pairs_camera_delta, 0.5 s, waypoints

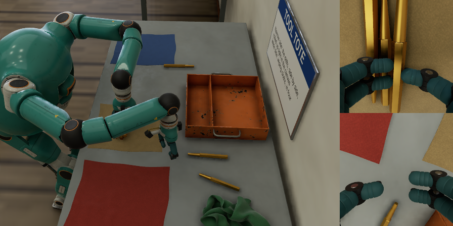R -4 137 1216, -1 70 71, -36 -67 65, 28, tips 0 -23 130, 12 22 131, -12 22 131. L -175 44 1361, 0 70 71, 100 4 -3, 8, tips 0 14 130, 12 -11 131, -12 -11 132. Base. Camera 1022, 0 -70 -71

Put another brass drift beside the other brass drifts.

R: grip=-1 thumb thumb_x=+0 thumb_y=+0 thumb_z=+0 index index_x=+0 index_y=+0 index_z=+0 middle middle_x=+0 middle_y=+0 middle_z=+0 | L: position x=+0 y=+3 z=+3 rotation rx=+0.0 ry=-0.3 rz=-0.3 grip=-8 thumb thumb_x=+0 thumb_y=-7 thumb_z=-5 index index_x=+0 index_y=+6 index_z=-4 middle middle_x=+0 middle_y=+5 middle_z=-3
